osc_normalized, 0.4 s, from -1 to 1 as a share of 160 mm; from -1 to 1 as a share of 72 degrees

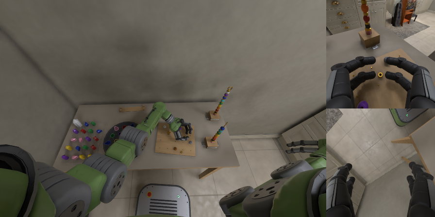R 300 -634 219, 0 0 -100, 51 86 0, 126, tips 18 -74 147, 18 74 147, -18 74 147, -18 -74 147. L 449 -137 43, -41 -74 -53, -87 48 0, 20, tips 18 18 131, 18 -18 130, -18 -18 130, -18 18 131. Base. Camera 106 1 812, 58 4 -81, 6 -100 0

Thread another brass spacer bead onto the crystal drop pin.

[0.002, 0.000, -0.001, 0.000, 0.000, 0.000, -1.00, 0.000, 0.000, 0.000, 0.000, 0.000, 0.000, 0.000, 0.000, 0.000, 0.000, 0.000, 0.000, 0.003, -0.001, -0.079, -0.001, 0.003, -0.001, 0.68, 0.000, 0.000, 0.000, 0.000, 0.000, 0.000, 0.000, 0.000, 0.000, 0.000, 0.000, 0.000, 0.000, 0.000, 0.000]
